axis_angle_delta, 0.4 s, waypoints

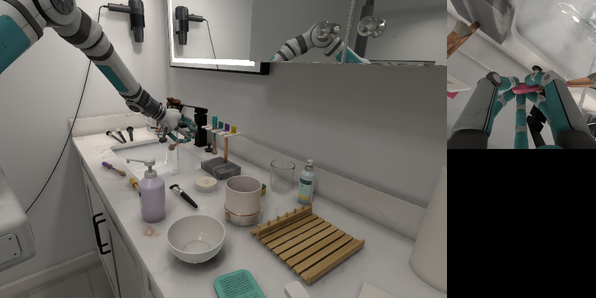R 770 244 120, 77 -22 -60, 41 89 20, 15, tips 0 -21 146, 23 -8 145, 7 14 144, -7 8 146, -18 -6 144. Base. Camera 136 -527 415, 69 64 -34, 68 -73 2

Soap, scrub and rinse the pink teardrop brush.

position: 4.7 2.4 -4.6; rotation: 0.93 0.01 -0.36 10.8; gripper: 0.1; thumb: -0.2 1.6 -0.9; index: -1.7 1.5 -1.1; middle: 0.4 -1.6 -0.7; ring: 0.7 -1.8 -1.2; little: 1.6 0.1 -0.9
